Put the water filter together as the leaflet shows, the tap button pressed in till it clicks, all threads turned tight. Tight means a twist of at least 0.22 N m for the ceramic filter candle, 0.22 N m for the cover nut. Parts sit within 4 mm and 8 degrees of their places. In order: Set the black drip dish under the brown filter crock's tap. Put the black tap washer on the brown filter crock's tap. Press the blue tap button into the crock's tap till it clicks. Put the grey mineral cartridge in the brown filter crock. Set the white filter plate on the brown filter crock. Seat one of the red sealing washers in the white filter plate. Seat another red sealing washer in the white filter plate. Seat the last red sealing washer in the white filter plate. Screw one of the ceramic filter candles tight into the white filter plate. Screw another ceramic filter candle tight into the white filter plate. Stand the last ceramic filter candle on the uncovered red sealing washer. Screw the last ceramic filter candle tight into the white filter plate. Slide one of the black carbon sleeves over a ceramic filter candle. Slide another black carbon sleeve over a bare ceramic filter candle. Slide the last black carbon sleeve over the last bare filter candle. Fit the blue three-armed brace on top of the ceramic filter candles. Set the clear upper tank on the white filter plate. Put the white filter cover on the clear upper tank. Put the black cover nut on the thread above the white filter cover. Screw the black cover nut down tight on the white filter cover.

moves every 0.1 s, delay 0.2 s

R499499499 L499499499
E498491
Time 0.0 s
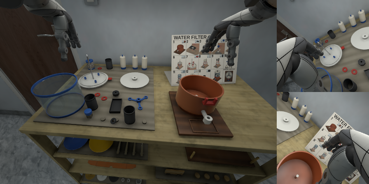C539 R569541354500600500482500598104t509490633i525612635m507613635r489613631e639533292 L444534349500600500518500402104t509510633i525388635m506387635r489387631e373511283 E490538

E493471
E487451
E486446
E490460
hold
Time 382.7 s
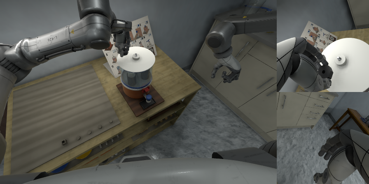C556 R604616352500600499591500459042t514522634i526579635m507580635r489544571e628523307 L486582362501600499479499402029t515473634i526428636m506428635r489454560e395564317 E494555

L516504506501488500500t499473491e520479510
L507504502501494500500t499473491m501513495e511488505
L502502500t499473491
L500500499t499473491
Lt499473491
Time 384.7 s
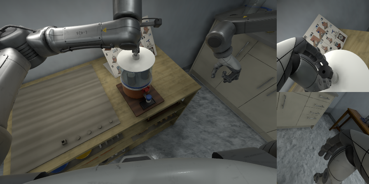C556 R604616352500600499591500459042t514522634i526579635m507580635r489544571e628522307 L496584367501600500503500400029t515473634i526428636m507428635r489454560e410555326 E494556

L499503498t499473491
L499505498t499473491
L499505499t499473491
L499504499t499473491
L499502498t499473491
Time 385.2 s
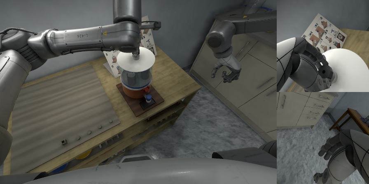C556 R604616352500600499591500459042t514522634i526579635m507580635r489544571e628522307 L496586367502600500503500400029t515473634i526428636m507428635r489454560e410556325 E494555

L499500498t499473491
Lt499473491
Lt499473491
Lt499473491
L499500498500512500500t499477493i498513496m499511497
L499500499499534500500t498479494i498512496m500510497
L499500499499549500500t498481495i498511497m500509498
L499501498500554499500t498482495i498510497m500508497e470496487
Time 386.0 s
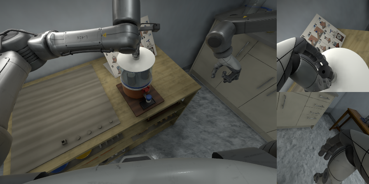C556 R604616352500600499591500459042t514522634i526579635m507580635r489544571e628522307 L496587367501600500495500400029t515473634i526428636m507428635r489454560e408557325 E494556

L499501498500555499500t498483495
L499500498500555499500t497484496m500508498
L499500499499555499500t497485496
L498500499499554499500t497485496i499509497m500507498
L498500499499554499500t499492498i499505499m500503499
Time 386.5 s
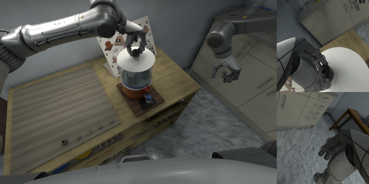C556 R604616352500600499591500459042t514522634i526579635m507580635r489544571e628523307 L497588367499600499414498449029t515473634i525428635m507427635r489454560e396554320 E494556

L499500499499555499500t500499500i499500500m499500500
L499500498499544499500t500501500i500499500
L499500498499523500500m500499500
L499500499500495501500t500501500i500499500
L498499499500467501500m501498500
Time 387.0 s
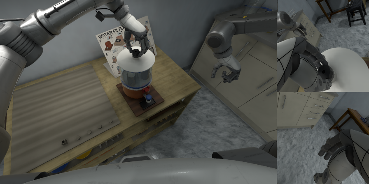C556 R604616352500600499591500459042t514522634i526579635m507580635r489544571e628523307 L497588367500600499409500541032t514475634i525426635m507427635r489454560e410553326 E494556

L497498498500451500500t499504500i500495500m500495500
L497498498501446499500i500494500m500494500r500502505
L499499498501446499500r500503507
L500499498501446499500i500498500r500503507
L501499499501445499500r500501506
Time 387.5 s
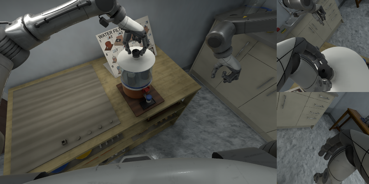C556 R604615352500600499591500459042t514522634i526579635m507580635r489544571e628522307 L496588367499600498401498485040t514478634i525421635m507422635r489454561e398552321 E494555

L500499499501445499500
L500499498501446500500t501496500i500503500m500504500r500500503
L499498498501446500500t501495500i500505500m500505500
L499498499501457501500m500505500r500500501
L500499499501477501500t501497500i500505500m500505500
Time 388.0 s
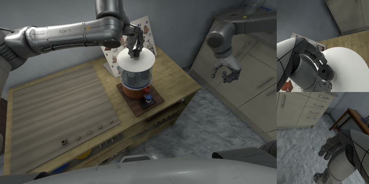C556 R604616352500600499591500459042t514522634i526579635m507580635r489544571e628523307 L496588367502600498462499407042t514479634i526420635m507420635r489457570e400553322 E494556

L500499499501504501500t500502500i500505500m500505500
L498499499500532501500t500501500i500499500m499500500
L498499499500549500500t500494499i500501500m500502499r500500499
L498499498500554499500t501487498i499504499m500504498r500500497
L499499498500555499500t501484497i499507498m500507497
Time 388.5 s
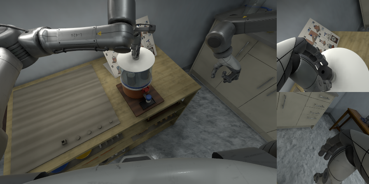C556 R604616352500600499591500459042t514522634i526579635m507580635r489544571e628523307 L496588367501600498479499402034t514477634i526427635m507427636r489457571e403553323 E494556

L500499499500555499500t500488497i499508498r500500497
L500498499500555499500t501487497i499509498m500509497r500500497
L500498499500554498500t501487497r500500497
L500498498499554498500t500493499i500504499m500504499r500500499
L500498498499555499500t500499500i500499500m499500500r500500502
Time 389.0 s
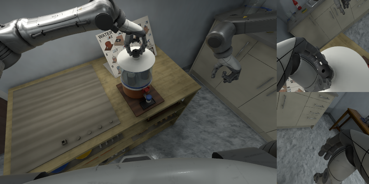C556 R604616352500600499591500459042t514522634i526579635m507580635r489544571e628523307 L496588367498600498405498468030t515473634i526426635m507427635r489457567e396550320 E494556

L500498498499544499500t500501500m500499500
L500498497499523500500i500499500
L499498498500495501500t500501500i500499500m500499500
L498499499500468501500i500498500m500498500
L498499498500451500500t500503500i500496500m500496500
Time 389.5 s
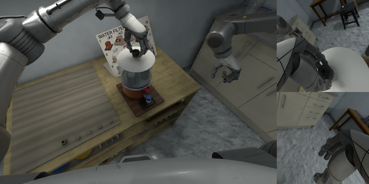C556 R604616352500600499591500459042t514522634i526579635m507580635r489544571e628522307 L496588367499600499411500546034t514475634i526424635m507426635r489457568e411551326 E494555

L498499498500446499500m500496500r500500501
L499499498501445499500m500496500r500500502
L500499498501445499500t500502500i500499500r500500502
L501498498501446499500r500500502
L500499498501446500500
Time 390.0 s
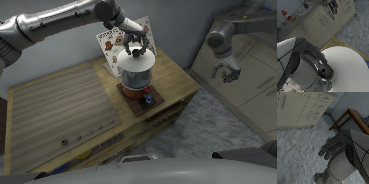C556 R604615352500600499591500459042t514522634i526579635m507580635r489544571e628523307 L496588367499600497407498465041t514478634i526420635m506421635r489457569e396549320 E494556

L499499498501445500500t501496500i500503500m500503500
L499499499501445500500i500505500m500505500
L500498499502457500500t501496500i500505500
L500498499501477501500t501497500i500505500m500504500
Lt500501500i500505500m500504500
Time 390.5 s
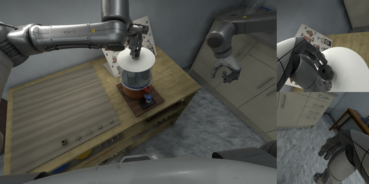C556 R604616352500600499591500459042t514522634i526579635m507580635r489544571e628523307 L496588367503600498482498402037t514476634i526422635m506422635r489457571e403550323 E494555

L499499498501498501500t500499500i500501500m501500500
Lt500494499i499501499m500501499r500500499
Lt501491499i499502499m500501499r500500497
L499499499t500494499
L499499499500512500500t500493499i500504500m500503500r500500497
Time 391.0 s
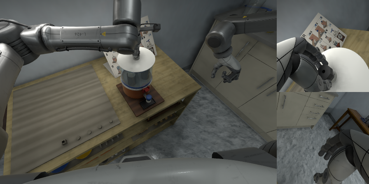C556 R604616352500600499591500459042t514522634i526579635m507580635r489544571e628523307 L496588367502600500503500400033t514475634i526427635m507426635r489457571e408551325 E494555

L499499500499534500500t500492498i500505499m500504499r500500497e474498490
L499500500499550500500t500490498i500505499r500500497
L499499499500555499500t500488498i499505499m500504499r500499497
L499499499500555499500t500486497i499506499m500504499r500499497
L499500499500554499500t500486496i499507498m500505498r500499497
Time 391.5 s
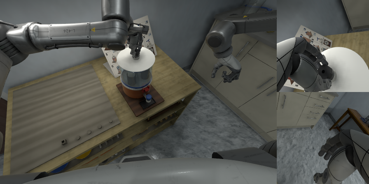C556 R604615352500600499591500459042t514522634i526579635m507580635r489544571e628522307 L496587367500600498460498408030t515474634i526428635m507428634r489457566e400549322 E494556

L499499499500554498500t501485496i499509498m500507498r500499497
L499499500499555498500t500485496
L500499499499554499500t500493499i499505499m500504499r500499500
L500499499499554499500t500501500i499500500m499500500r500501502
L500499498499544499500i500499500m500499500
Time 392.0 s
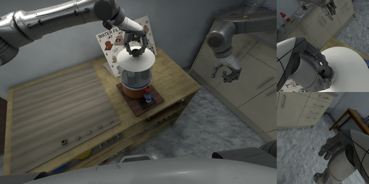C556 R604615352500600499591500459042t514522634i526579635m507580635r489544571e628522307 L496587367499600498401499488029t515472634i526427635m507428634r489455561e398547321 E494555

L500499498500523500500t500501500m500499500
L499499498500496501500t500501500i500499500m501498500
L497499498500468501500t500501500i500499500m500498500
L497499498500451500500t499504500i500495500m500495500e462491485
L498498498500446499500i500494500m500495500r500500504
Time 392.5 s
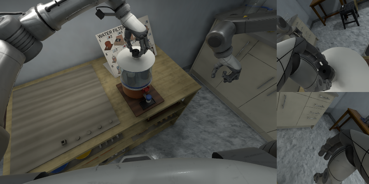C556 R604615352500600499591500459042t514522634i526579635m507580635r489544571e628522307 L496587367499600499409499541033t514475634i526426635m507426635r489456563e409549325 E494555

L499498498500446499500m500495501r500501506
L500499498501447499500r500500506e487502494
L501500498501447499500r500500504
L500500498501446499500
L500499498501446500500t501496500i500504500m500503500r500500502
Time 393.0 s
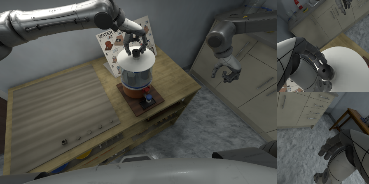C556 R604615352500600499591500459042t514522634i526579635m507580635r489544571e628522307 L496587367499600497415498448043t514479634i525419636m507420635r489457569e394544319 E494555

L499499498501445500500t501495500i500505500m500505500
L500498498501455501500i500505500m500505500e534497515
L500499499501476501500t501496500i500505500m500505500
L499499499501502501500t499500500i500501500m500501500
L498499499501530501500t500495499i500502499m500502499r500500499
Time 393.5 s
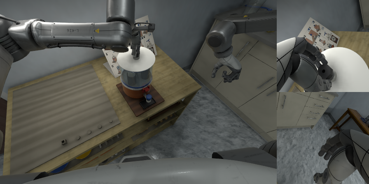C556 R604615352500600499591500459042t514522634i526579635m507580635r489544571e628522307 L496587367503600499495499400035t514475634i525424636m507424636r489456572e405545324 E494555

L498499499500548500500t501490498i500504499m500504498r500500497e470501487
L498499499500553500500t501484496i499506498m500506497
L499499499500554499500t501487497r500500497
L500499499500553499500t501487497i499509498m500507498r500500497
L500498500500553498500t500488497r500500497
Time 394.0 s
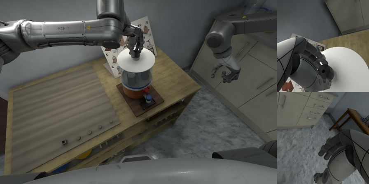C556 R604616352500600499591500459042t514522634i526579635m507580635r489544571e628523308 L497589367500600498444498417029t515472634i526426635m507427635r489456569e397547320 E494555

L500499500500552499500t500487497r500500497
L500499499499552499500t500491498i499505499m500504499r500500499
L500499499499553499500t500498500i500501500m500501500r500500501
L500499498499548499500t500501500i500499500m500499500r500500502
L500498498499530499500i500499500
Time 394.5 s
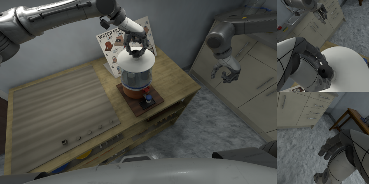C556 R604616352500600499591500459042t514522634i526579635m507580635r489544571e628523308 L496589367498600499400498502029t515472633i526427635m507427635r489456565e400545322 E494556

L499498498499505500500i500499500m500499500
L498499498500476501500t500500499i500499500m500498500
L498499498500455501500t500503500i500496500m500496500
L498498497500448500500t499504500m500496500
L499499497501447499500e473486487
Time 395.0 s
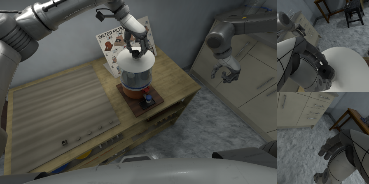C556 R604616351500600499591500459042t514522634i526579635m507580635r489544571e628523307 L496589367498600498405499531033t515474634i526425635m507426635r489456567e406547324 E494555

L500500498501448499500m500498500r500500502e482502492
Re498502503 L500499498501448499500i500499500m500498500r500500503e494515497
L500499499501447499500t500501500r500500503
L500500498501446499500t500499500i500502500m500501500r500500503
L500499498501446500500t501496500i500505500m500504500
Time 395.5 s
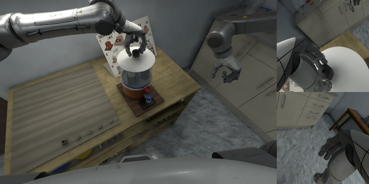C556 R604616352500600499591500459042t514522634i526579635m507580635r489544571e628523307 L496588367500600497422498438041t514478634i526421635m507421635r489456569e394545319 E494556

L500498498501449501500
L500498498501467501500i500505500m500504500
L500499499501486501500t500502500i500504500m500504500
L498499499501496501500m500504500
Lt500498500i499501500m501500500r500500499
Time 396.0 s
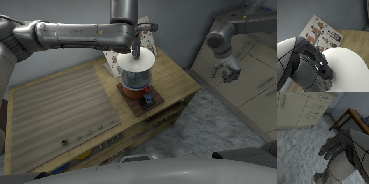C556 R604616352500600499591500459042t514522634i526579635m507580635r489544571e628523307 L496588367503600499499499400034t514475634i526426635m507425635r489456572e406547325 E494556

Lt501492499i499503499m500501499r500500497
Lt501487498i499505498m500503498
L499499499500504500500t500491499m499503499r500500497
L499500499500523500500t500492499i499505499r500500497
L499500499500543500500t500492498r500500497e469501487
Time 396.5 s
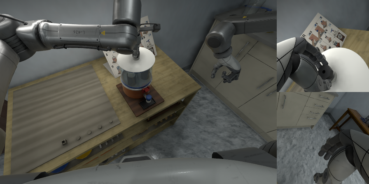C556 R604616352500600499591500459042t514522634i526579635m507580635r489544571e628523307 L496588367502600500503500400031t515474634i526427635m507427634r489456569e408547325 E494555

L498500499500552500500t500489498i499506499m500504499r500500497
L498500499500554499500t500488498i499507499m500505499r500499497
L499500500500554499500t500487497i499508498m500506498r500499497
L499500500500553499500t500486497i499509498r500499497
L499500500499552499500t500486497i499508498r500499497
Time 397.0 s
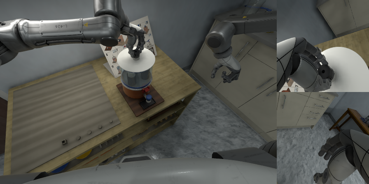C556 R604616352500600499591500459042t514522634i526579635m507580635r489544571e628523307 L497588367500600498434499425030t515473634i525427635m506427634r489456565e396546320 E494556

L499500500499551499500t500488498i499507499m500505499
L499499500499552499500t500495499i500503499m500502499r500500501
L499500499499553499500t500500499i500499500m500499500
L500500499499538499500t500501500
Lt500501500
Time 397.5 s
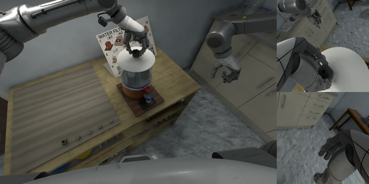C556 R604616352500600499591500459042t514522634i526579635m507580635r489544571e628523308 L496588367499600499401499514030t515473634i526427636m506427635r489455561e402546323 E494556

L499499498500486501500t500501500i500499500m500499500
L498499498500461501500t500502500i500498500m500497500
L497499498500450500500t499504500i499493500m500495500r500501502
L497499498501447499500t499503500i499493499m500495500r500501505
L499499498501448499500i500496500m500496501r500501506
